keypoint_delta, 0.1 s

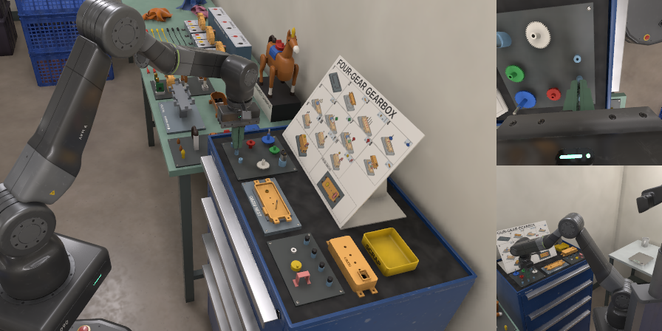R 11 724 1015, 0 100 0, -95 0 -31, 2. Base. Camera 771, 4 62 78, 100 -6 0

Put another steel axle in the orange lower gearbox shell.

R500496500497500499505500501 B500500500
